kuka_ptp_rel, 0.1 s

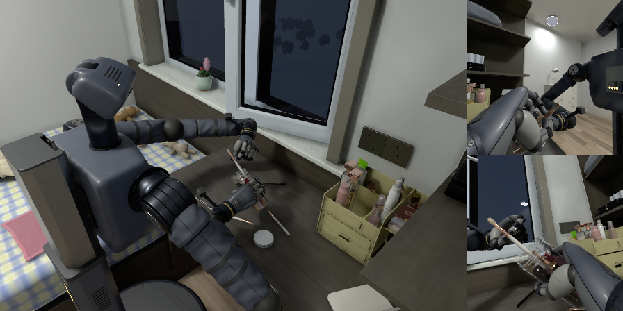R joints 15 50 -66 133 115 75 -45, 460 -151 130, 86 38 -35, 51 -57 65, 36, tips 15 21 125, 20 81 127, 4 63 125, -13 79 122, -28 82 109. L joints 73 -3 -72 37 152 -106 -55, 444 -92 214, -85 -16 -49, 21 77 -61, 0, tips 17 -36 106, 19 -55 108, 7 -45 65, -10 -42 58, -22 -41 53. Torso joints 605. Base. Camera -226 -704 880, 60 55 -57, 68 -74 0

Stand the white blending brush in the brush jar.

R: GRIP(20.3)
L: PTP_REL {A1 -0.04, A2 -1.73, A3 -0.09, A4 -2.80, A5 -0.52, A6 -0.79, A7 -1.01}
L: GRIP(0.3)
